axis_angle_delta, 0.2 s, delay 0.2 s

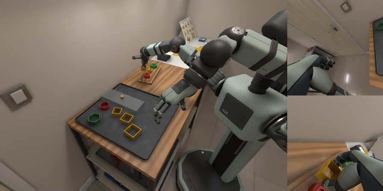R 317 -731 959, 1 0 -100, -42 -91 0, 39, tips 13 12 104, 20 64 105, 5 64 105, -8 36 47. L 519 40 1224, 0 0 -100, -100 0 0, 81, tips 13 10 103, 18 -89 104, 3 -89 105, -11 -90 102. Base. Camera 706 310 1547, -27 -73 -63, -94 35 0

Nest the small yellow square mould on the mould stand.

right position: -6.9 -3.1 -1.1; rotation: -0.02 0.02 -1.00 14.3; gripper: 2.5; thumb: 0.1 1.3 -0.2; index: -0.1 -0.5 0.0; middle: 0.0 -0.6 -0.2; ring: 0.0 0.0 0.0
left position: 0.0 0.0 0.0
base: 0.0 0.0 0.0
